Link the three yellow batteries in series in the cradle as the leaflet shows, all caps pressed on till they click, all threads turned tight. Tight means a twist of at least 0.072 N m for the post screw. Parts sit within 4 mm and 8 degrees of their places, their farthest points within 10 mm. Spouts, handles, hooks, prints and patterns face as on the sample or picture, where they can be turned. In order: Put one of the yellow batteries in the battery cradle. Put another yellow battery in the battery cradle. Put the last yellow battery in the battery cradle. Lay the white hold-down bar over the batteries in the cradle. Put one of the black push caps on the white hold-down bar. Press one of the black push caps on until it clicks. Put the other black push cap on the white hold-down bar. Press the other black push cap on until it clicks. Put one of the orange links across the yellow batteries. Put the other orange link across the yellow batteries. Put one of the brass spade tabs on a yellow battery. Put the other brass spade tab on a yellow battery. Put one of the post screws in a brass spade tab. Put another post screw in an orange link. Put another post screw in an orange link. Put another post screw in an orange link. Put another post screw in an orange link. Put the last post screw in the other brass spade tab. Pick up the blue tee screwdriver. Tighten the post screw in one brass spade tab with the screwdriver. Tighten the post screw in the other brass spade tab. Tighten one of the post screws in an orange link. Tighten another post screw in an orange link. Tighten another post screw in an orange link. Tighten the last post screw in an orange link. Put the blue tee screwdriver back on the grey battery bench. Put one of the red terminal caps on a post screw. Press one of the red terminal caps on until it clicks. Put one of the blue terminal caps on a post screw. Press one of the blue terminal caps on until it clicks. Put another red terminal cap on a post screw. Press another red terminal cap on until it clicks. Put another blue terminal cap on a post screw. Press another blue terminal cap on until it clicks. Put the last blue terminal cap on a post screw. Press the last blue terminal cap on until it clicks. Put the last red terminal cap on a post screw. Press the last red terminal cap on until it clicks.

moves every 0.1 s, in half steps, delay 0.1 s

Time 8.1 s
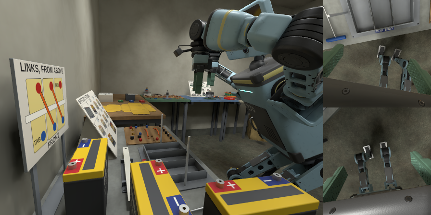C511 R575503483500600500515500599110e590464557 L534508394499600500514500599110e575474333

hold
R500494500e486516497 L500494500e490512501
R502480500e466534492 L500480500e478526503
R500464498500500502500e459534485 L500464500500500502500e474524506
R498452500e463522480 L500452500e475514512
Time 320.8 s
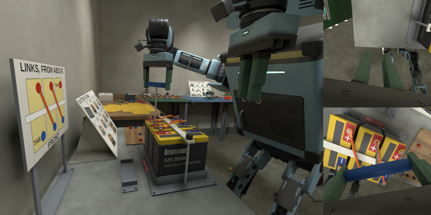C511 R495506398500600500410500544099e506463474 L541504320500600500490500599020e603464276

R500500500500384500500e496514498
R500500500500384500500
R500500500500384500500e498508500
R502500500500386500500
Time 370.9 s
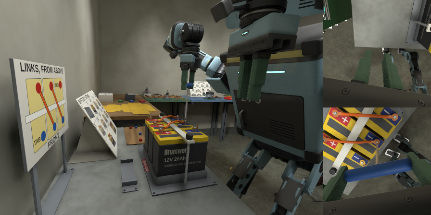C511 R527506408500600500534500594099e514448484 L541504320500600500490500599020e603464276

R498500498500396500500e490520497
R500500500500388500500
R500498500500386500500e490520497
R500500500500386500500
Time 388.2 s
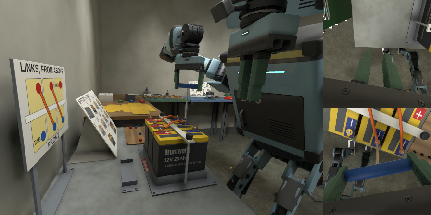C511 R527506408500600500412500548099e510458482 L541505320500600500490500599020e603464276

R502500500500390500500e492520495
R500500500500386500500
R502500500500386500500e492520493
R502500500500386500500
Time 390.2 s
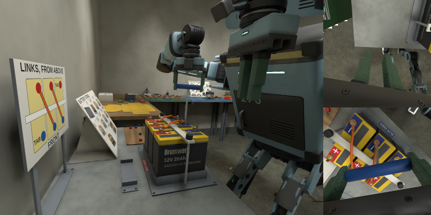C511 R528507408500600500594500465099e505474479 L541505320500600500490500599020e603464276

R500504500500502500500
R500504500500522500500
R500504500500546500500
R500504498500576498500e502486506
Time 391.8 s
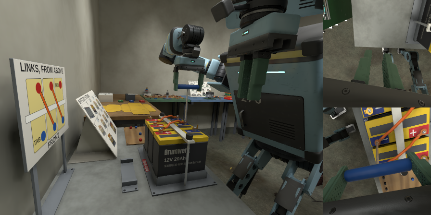C511 R527508408500600500400500494099e509460482 L541505320500600500490500599020e603464276

R498504500500618500500
R500504500500616500500e510478505
R500504500500618502500
R500506502500616502500
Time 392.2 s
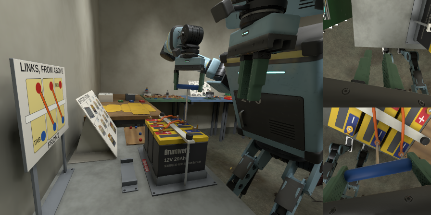C511 R527508408500600500432500573099e511455483 L541505320500600500490500599020e603464276

R498506502500616500500e510480505
R498506502500616500500
R500506502500616500500e512476503
R500506502500598500500
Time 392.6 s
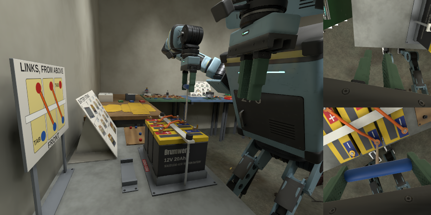C511 R527508408500600500512500599099e513450484 L541504320500600500490500599020e603463276

R500504500500574500500e498504498
R500500500502544500500
R500494500
R500492500500484500500
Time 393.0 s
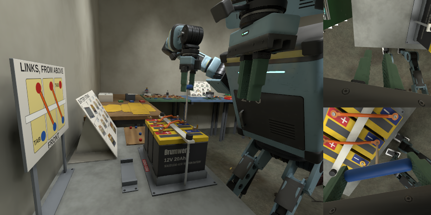C511 R527507408500600500546500589099e513450483 L541505320500600500490500599020e603463276

R500494500500454500500
R500498500500424500500
R498500498500400500500
R500500498500388500500e490520497
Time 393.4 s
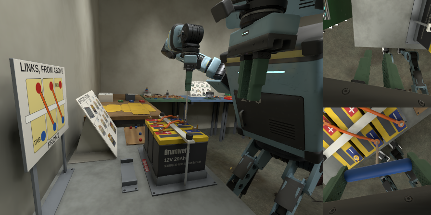C511 R527507408500600500495500600099e511454483 L541505320500600500490500599020e603463276

R500500500500384500500
R500500500500388500500
R500500498500392500500e494512498
R500500498500392500500e498504498
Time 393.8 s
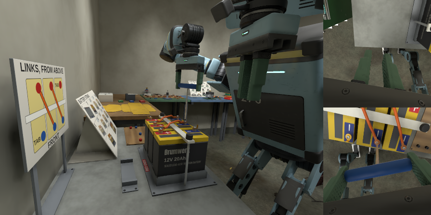C511 R527507408500600500422500562099e510458482 L541504320500600500490500599020e603463276

R502498498500388500500
R502500500500386500500e492520495
R500500500500384500500
R500500500500384500500e494516496
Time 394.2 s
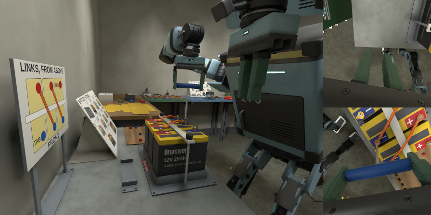C511 R527506407500600500402500481099e508462481 L541504320499600500490500599020e603463276

R502500500500384500500
R502500500500384500500
R502500500500384500500
R500500500500384500500e494518496
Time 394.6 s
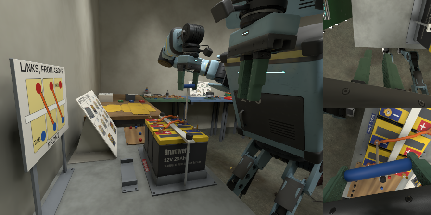C511 R528506407500600500452500412099e507467480 L541505320500600500490500599020e603464276

R500500500500384500500
R500500500500386500500
R500500502500386500500e496518494
R500500502500384500500
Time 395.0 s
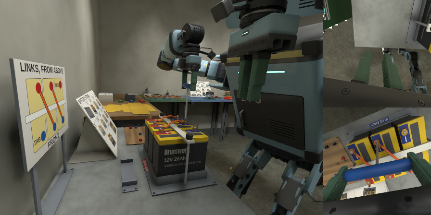C511 R528507408500600500536500407099e506471479 L541505320500600500490500599020e603464276

R500498502500384500500e496518494
R500498500500398500500e498498502
R500500500500422500500e505480508
R500504502500452500500
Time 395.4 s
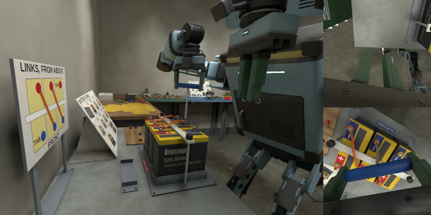C511 R528507408500600501590500456099e506471479 L541505320500600500490500599020e603464276

R500508500498480500500e502500504
R500512500e502500504
hold
R500504500500500500500
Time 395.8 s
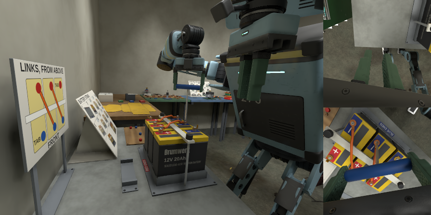C511 R528508408500600500593500464099e506471480 L541504320500600500490500599020e603463276

hold
hold
R500504500500516500500
R500504500500540500500
R500504498500570500500
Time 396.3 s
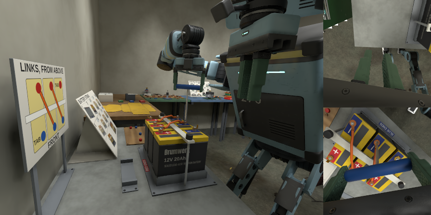C511 R528508408500600500590500457099e506470480 L541505320500600500490500599020e603464276

R500504498500598500500e504484502
R500504498500614500500
R500504498500618500500e505478508
R500504498500618500500
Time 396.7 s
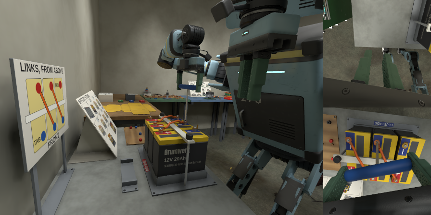C511 R528508408500600500538500407099e507466480 L541504320500600500490500599020e603463276

R500504498500618500500
R500504498498618500500e506484506
R498504498498618500500e508480507
R498506498498618500500
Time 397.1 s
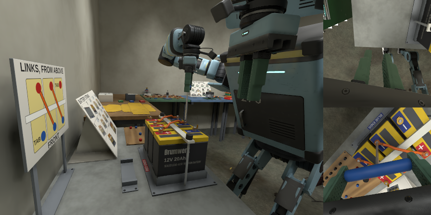C511 R528508408499600500454500411099e508462481 L541505320500600500490500599020e603463276

R498506498500618500500e508478505
R498506498500618500500
R498506500498618500500e510480507
R498506500498618500500
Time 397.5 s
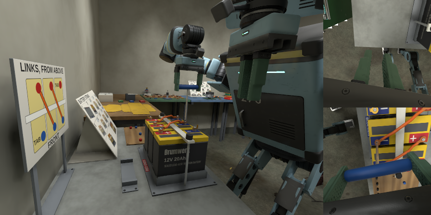C511 R527508407500600501402500479099e510457482 L541504320500600500490500599020e603464276

R498506500500618500500e510478505
R498506500500598500500
R500500500500480500500
hold
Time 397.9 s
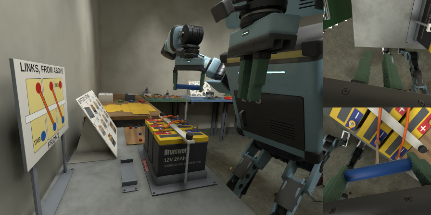C511 R527508408500600500411500545099e511455483 L541505320500600500490500599020e603464276

hold
hold
hold
R500502500500526500500
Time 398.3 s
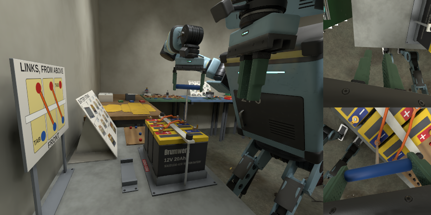C511 R527508408500600500403500524099e511456482 L541504320500600500490500599020e603464276

R500506500500550500500
R500506500500558502500e506486502
R498506500500554500500
R498506500500534500500
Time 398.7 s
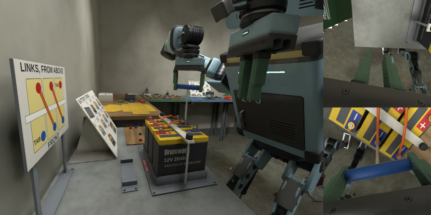C511 R527508408500600500416500555099e512453483 L541504320500600500490500599020e603464276

hold
hold
R500504500
R498500500500494500500
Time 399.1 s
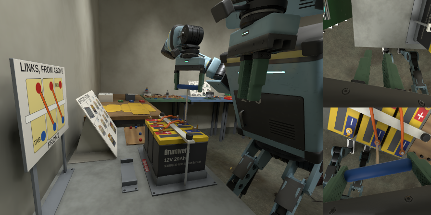C511 R527508408500600500422500563099e512453483 L541505320500600500490500599020e603464276

R498492500500472500500
R500482500500446500500
R500474500500420502500e500498498
R500470500500402500500e498502500
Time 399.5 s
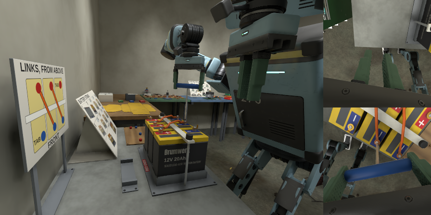C511 R527505408500600500407500537099e511454483 L541505320500600500490500599020e603464276

R498472506500394500500e498508504
R495478514500392500500
R494486524500392500500
R492494532500392500500e498528524
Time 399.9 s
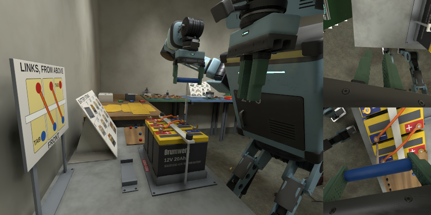C511 R527500410500600500408500460099e511458485 L541505320500600500490500599020e603464276

R490500533500392500500e502526530
R490500535500390500500e502530530
R492500536500390500500e504528530
R492498536500390500500e506524530
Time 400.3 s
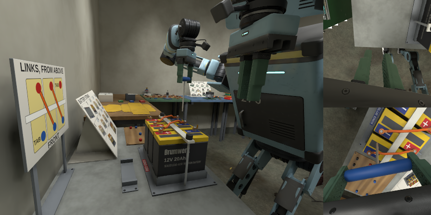C511 R525499417500600500468500405099e511464492 L541504320500600500490500599020e603464276

R490500535500392500500e506528530
R490500535500392500500e508526533
R492504532502394500500e506524526
R494508526502398500500e505522520
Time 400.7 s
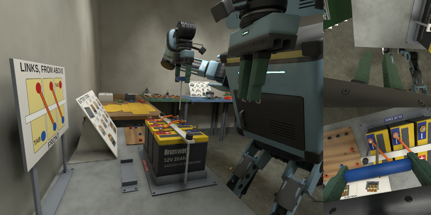C511 R522499425500600500547500412099e513469498 L541505320500600500490500599020e603464276

R497510516500420500500e503520514
R497510508500448500500e501514508
R500508502500474500500e500508504
R500500500500492500500e500502502
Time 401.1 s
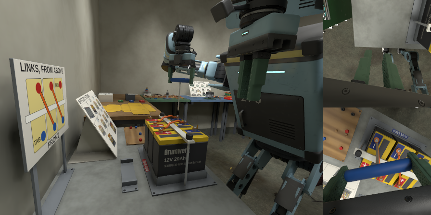C511 R522502428500600500585500447099e513473500 L541505320500600500490500599020e603464276

Re500498498
R500500500500500500500
hold
R500500500
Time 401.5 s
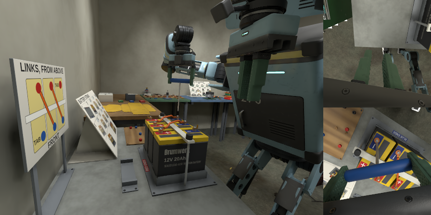C511 R522502428500600500586500448099e513473500 L541505320500600500490500599020e603464276

R500510500
R500518502
R500518502
R500516500
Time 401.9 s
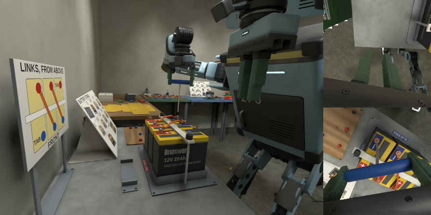C511 R522504428500600500586500448099e513474501 L541505320500600500490500599020e603464276

R500516500
R500512500500504500500
R500508500500524500500
R500504498500550500500
